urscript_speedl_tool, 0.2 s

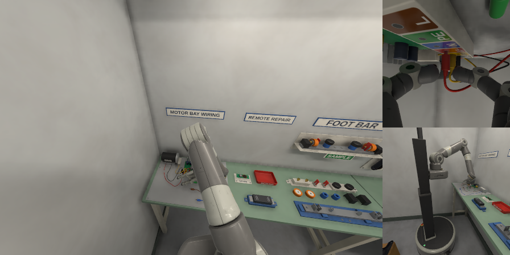R -16 842 589, -70 56 44, -54 0 -84, 17, tips 0 -22 158, 30 105 171, 0 19 161, -30 105 172. Base. Camera 1741, 0 60 80, 100 0 0

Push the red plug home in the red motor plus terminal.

speedl(in_tool([-0.017, 0.000, 0.002, 0.00, 0.00, 0.00]), a=5)
rq_move(226)
set_thumb([0.000, 0.000, 0.000])
set_index([0.000, 0.030, -0.022])
set_middle([0.000, 0.000, 0.000])
set_ring([0.000, 0.033, -0.028])
set_base([0.000, 0.000, 0.00])
